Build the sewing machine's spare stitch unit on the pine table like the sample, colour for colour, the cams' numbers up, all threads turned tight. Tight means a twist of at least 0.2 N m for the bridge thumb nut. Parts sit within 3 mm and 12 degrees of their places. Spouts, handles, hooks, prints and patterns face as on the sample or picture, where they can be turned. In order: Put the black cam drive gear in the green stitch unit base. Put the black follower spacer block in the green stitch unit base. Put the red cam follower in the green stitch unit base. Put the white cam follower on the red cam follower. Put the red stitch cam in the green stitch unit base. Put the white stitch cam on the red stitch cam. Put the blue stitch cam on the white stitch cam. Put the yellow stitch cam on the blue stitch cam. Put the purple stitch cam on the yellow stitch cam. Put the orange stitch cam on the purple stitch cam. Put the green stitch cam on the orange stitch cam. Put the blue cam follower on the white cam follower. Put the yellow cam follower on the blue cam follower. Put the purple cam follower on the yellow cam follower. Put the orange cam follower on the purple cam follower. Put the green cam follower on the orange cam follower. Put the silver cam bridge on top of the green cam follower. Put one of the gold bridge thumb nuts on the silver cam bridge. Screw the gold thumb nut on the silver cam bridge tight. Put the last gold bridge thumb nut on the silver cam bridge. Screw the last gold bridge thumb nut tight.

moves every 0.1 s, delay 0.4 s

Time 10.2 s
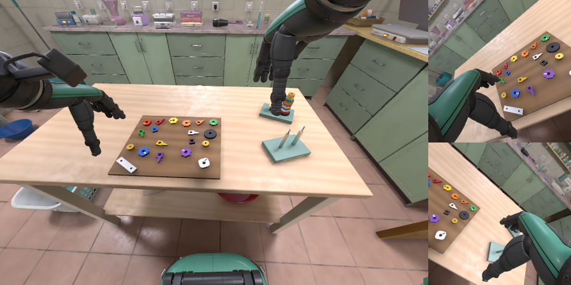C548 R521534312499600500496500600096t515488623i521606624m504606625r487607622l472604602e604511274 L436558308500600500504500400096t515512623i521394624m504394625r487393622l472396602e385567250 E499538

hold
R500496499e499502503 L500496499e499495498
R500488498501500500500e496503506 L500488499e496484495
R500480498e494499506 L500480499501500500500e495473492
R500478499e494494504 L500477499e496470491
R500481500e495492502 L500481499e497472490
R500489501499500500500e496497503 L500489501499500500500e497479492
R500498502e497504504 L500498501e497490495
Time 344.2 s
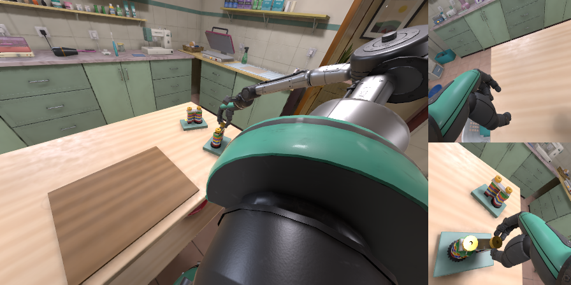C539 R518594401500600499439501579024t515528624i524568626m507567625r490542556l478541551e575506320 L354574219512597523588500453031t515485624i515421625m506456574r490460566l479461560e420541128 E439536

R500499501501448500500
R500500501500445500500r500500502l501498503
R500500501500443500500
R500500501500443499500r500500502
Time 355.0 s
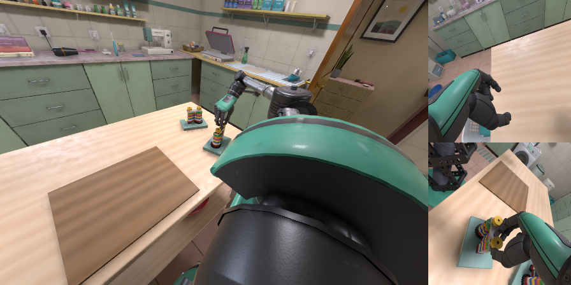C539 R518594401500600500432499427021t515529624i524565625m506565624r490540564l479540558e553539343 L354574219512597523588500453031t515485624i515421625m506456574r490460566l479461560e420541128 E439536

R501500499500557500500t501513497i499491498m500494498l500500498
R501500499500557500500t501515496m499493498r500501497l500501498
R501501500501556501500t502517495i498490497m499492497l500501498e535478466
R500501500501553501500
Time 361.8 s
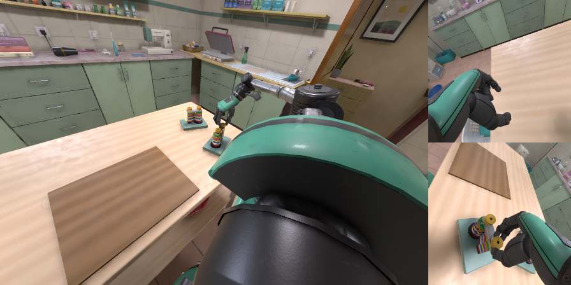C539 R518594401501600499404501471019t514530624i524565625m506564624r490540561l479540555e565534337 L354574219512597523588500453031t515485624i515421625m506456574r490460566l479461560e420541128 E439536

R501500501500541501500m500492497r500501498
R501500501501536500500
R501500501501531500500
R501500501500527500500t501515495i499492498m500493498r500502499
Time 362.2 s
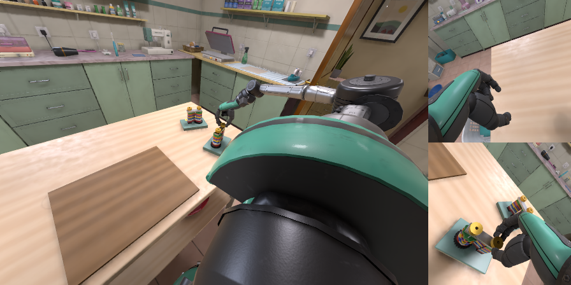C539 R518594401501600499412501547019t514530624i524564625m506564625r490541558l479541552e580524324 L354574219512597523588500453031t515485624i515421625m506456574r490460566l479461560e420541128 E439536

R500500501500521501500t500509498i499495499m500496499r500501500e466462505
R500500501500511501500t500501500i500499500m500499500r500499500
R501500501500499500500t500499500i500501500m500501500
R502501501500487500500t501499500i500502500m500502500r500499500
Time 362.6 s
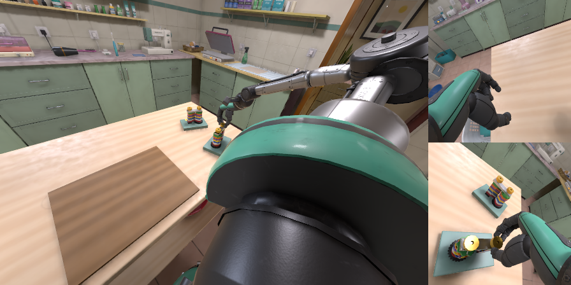C539 R518594401501600499445501584019t515531624i524565625m506564624r490542556l478541551e576507320 L354574219512597523588500453031t515485624i515421625m506456574r490460566l479461560e420541128 E439536

R502501501499478500500t500499500i500503500m500503500
R500500500499473500500t500498500i500503500m500503500
R499500500500469500500i500503500
R499500500500464500500i500501500r500500501
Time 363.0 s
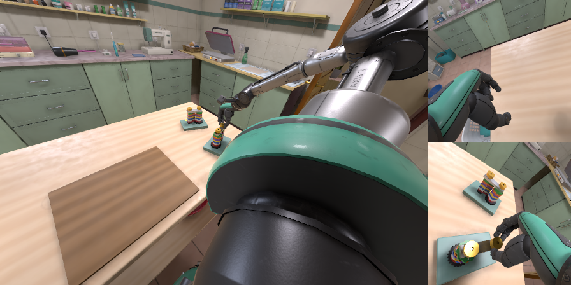C539 R518595401501600500453501588022t515528624i524566625m506565625r490541556l478541551e568498321 L354574219512597523588500453031t515485624i515421625m506456574r490460566l479461560e420541128 E439536

R499500500500458500500t500498500m500501500r500499504l501498503
R499499500500452500500m500501500r500499503l500498505
R499499501500447500500m500501500r500499506l500498504
R500499501500445500500t500499500m500501500
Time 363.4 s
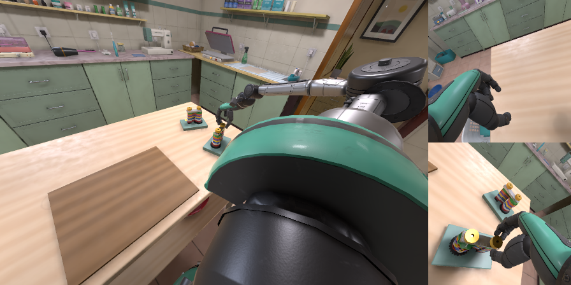C539 R518594401500600499422501562027t515526624i524569625m506568625r490541556l478541551e580516320 L354574219512597523588500453031t515485624i515421625m506456574r490460566l479461560e420541128 E439536

R500500501500444500500r500499503l501500502
R500500501500443500500r500500502
R500500500500453499500t500505500i500496500m500496500r500500503l500500504
R500501499499474499500l500500503
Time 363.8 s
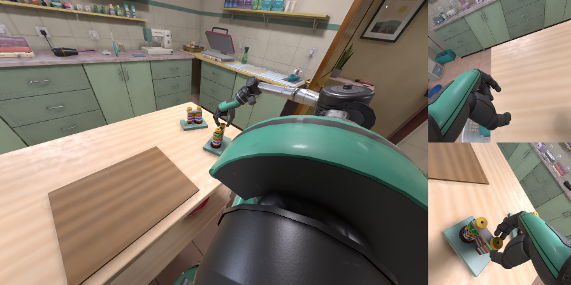C539 R518594401500600499400500495029t515525624i524569625m506569625r490540561l478539556e576530329 L354574219512597523588500453031t515485624i515421625m506456574r490460566l479461560e420541128 E439536

Ri500496500m500496500
R502500500500500499500t500503499i500499500m500499500
R502500500500512499500t501510498i499496499m500497499r500501498l500500498
R501501500500532499500t502517495i499492497m500494497r500500497l501500497
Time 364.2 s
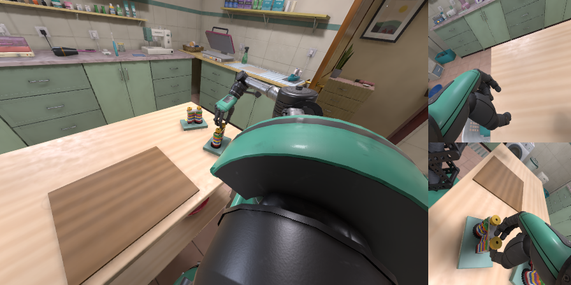C539 R518594401499600500428499430026t515527624i524567625m506567625r491540565l479539559e556538342 L354574219512597523588500453031t515485624i515421625m506456574r490460566l479461560e420541128 E439536

R501501499501548499500t502518494i498491497m500493497
R501500498501556500500t503518494i498489497m500492497r500500497l501501497
R501500498500557501500r500500497e545480463
R500500499500556501500t505517495l500500498
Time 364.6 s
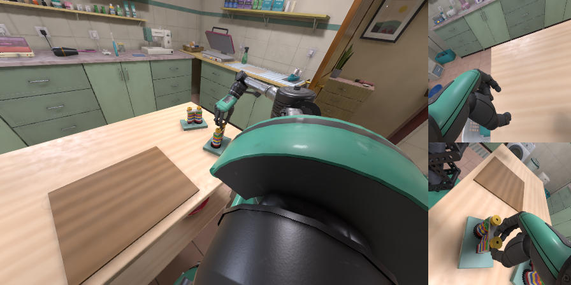C539 R518594401500600499422499437021t514530624i524566625m506565625r490540565l479539559e555538342 L354574219512597523588500453031t515485624i515421625m506456574r490460566l479461560e420541128 E439536

R500500499500552500500r499500497l500500498
R500500499501547500500
R500500499501541500500t505516495i499490497m500494498r500501497l500501498
R500500499501536500500
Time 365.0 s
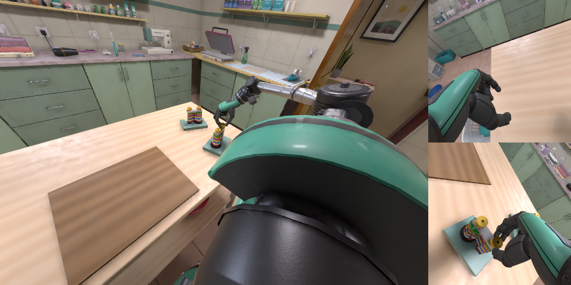C539 R518594401501600499401501512018t513531624i524565625m506563624r491540561l479540555e575530330 L354574219512597523588500453031t515485624i515421625m506456574r490460566l479461560e420541128 E439536

R500500500501531500500t504515495r500501498l500501498
R500500500501527500500t503512497i498492498m500496499e466452503
R499500499500520500500t502507498i499496499m500498499
R499500499500510501500t500501500i500499500m500501500r500500501l500500501
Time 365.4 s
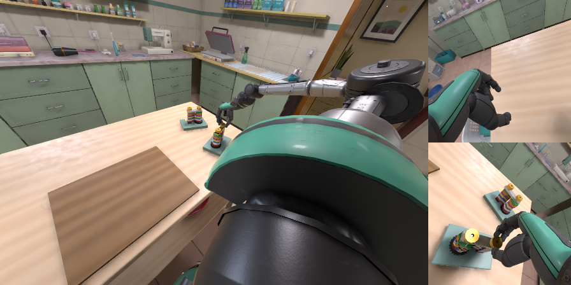C539 R518594401501600499429501570019t514531624i524565625m506563624r490540558l479540553e580516321 L354574219512597523588500453031t515485624i515421625m506456574r490460566l479461560e420541128 E439536

R500500500500499501500t500499500i500501500
R500500500500487500500t500499500i500502500m500501500
R500501500500478500500t500499500i500502500m500502500
R500500500499473500500t500498500i500502500m500503500
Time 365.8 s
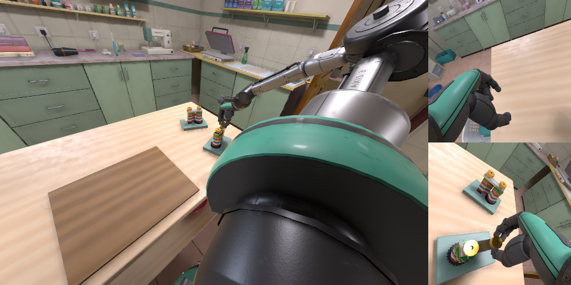C539 R518595401501600499457501590020t514530624i524566625m506563624r490541557l478541551e568498321 L354574219512597523588500453031t515485624i515421625m506456574r490460566l479461560e420541128 E439536

R499500500499468500500t500498500i500502500m500503500
R499500500500463500500t500498500
R499500501500458500500t501498500r500499504l500500502
R500499501500453500500t501498500m500501500l501498505
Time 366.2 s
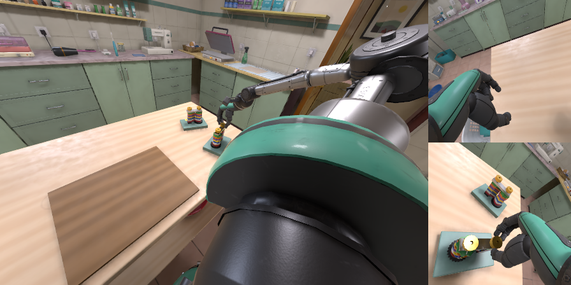C539 R518595401500600499439501579024t514528624i524568625m506565624r490541558l478541553e575506320 L354574219512597523588500453031t515485624i515421625m506456574r490460566l479461560e420541128 E439536

R500499501500448500500m500501501
R500499501500445500500m500501501r500500502l500499504
R500500501500443500500t500499500i499500500r500500502l500500502
R500500500500443500500r500500502l500500502
